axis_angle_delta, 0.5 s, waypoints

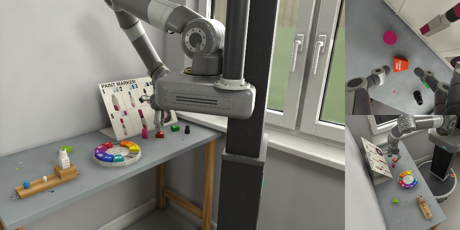R 362 -333 62, 2 -10 -99, 22 -97 10, 56, tips 0 -41 176, 30 122 159, 0 38 178, -30 123 159. Camera -166 835 541, 35 -88 -31, -93 -37 1

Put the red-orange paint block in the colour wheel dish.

position: 0.2 0.0 -2.9; gripper: 4.5; thumb: 0.0 0.6 0.0; index: 0.0 0.1 -0.1; middle: 0.0 -0.9 -0.2; ring: 0.0 0.1 -0.1
